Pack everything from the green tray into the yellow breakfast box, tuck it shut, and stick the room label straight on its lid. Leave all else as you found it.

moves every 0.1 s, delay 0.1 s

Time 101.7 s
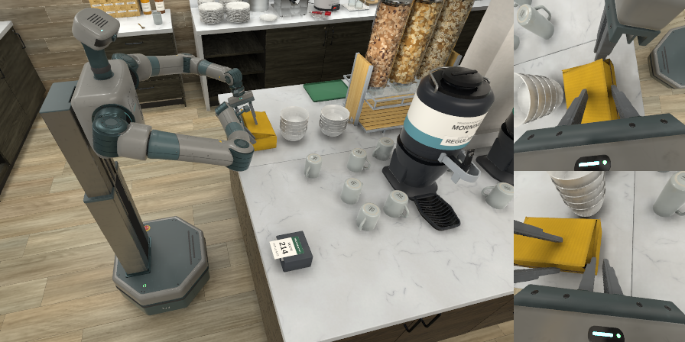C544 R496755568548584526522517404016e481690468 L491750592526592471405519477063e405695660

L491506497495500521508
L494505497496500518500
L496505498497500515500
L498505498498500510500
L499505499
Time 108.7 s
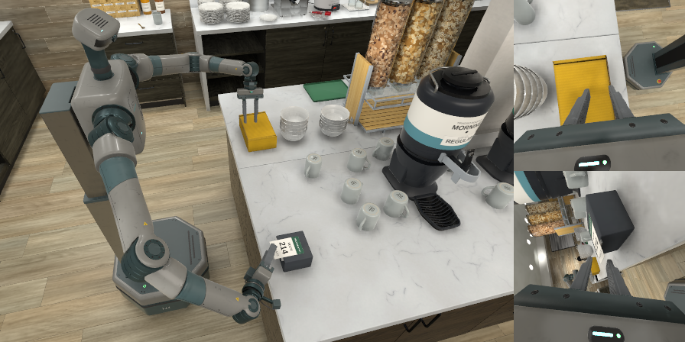C544 R513755413533524591459591491034e424687362 L493746600501594466403493477031e414689657

R503495506500500500470 L517495540502500495484
L518495539502500494500
R499496501 L517495538502500494496
R498492501 L514496531502500495500
R498481501 L509496522
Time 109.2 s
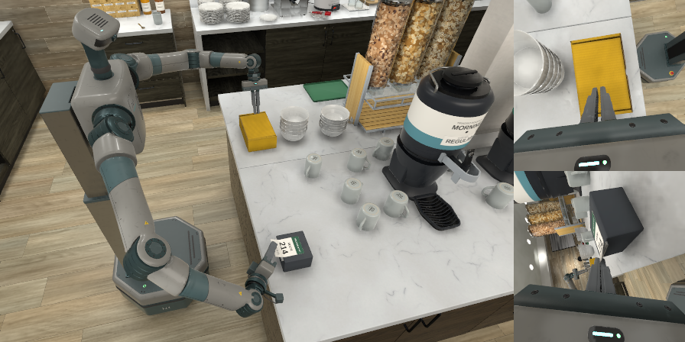C544 R515754415533524591459591491000e424686362 L501744618508594468403501477007e412686659

R496468500 L504498512501500498500
R493460502
R491459514
R490464531
R490475550
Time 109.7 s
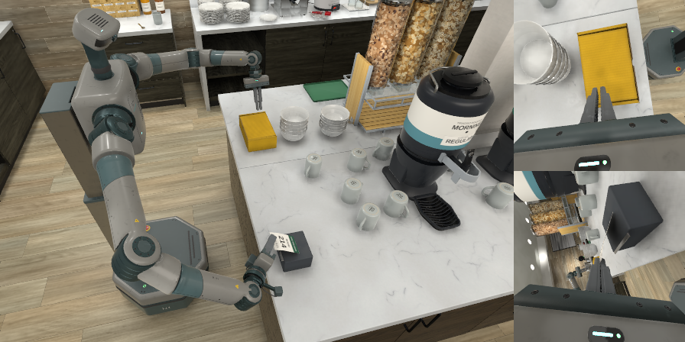C544 R513740417533524591459591491000e418675357 L503743622511594469403503477007e412686659

R489485563
R489491569
R488492571 L499499501
R488492571
R487493571
